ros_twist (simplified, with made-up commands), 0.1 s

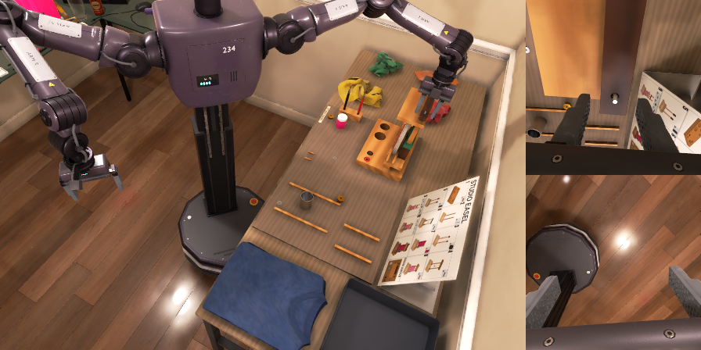R 322 -399 1159, 0 0 -100, 0 -100 0, 110. L 253 731 1119, 14 -15 -98, 73 68 0, 46. Base. Camera 999 -154 2000, -57 21 -80, 30 95 3

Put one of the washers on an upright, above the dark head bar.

right_twist: {linear: {x: 0.000, y: 0.000, z: 0.000}, angular: {x: 0.00, y: 0.00, z: 0.00}}
right_gripper: {position: 0.110}
left_twist: {linear: {x: -0.073, y: -0.057, z: 0.093}, angular: {x: 0.00, y: 0.00, z: -0.03}}
left_gripper: {position: 0.034}
cmd_vel: {linear: {x: 0.000, y: 0.000}, angular: {z: 0.00}}
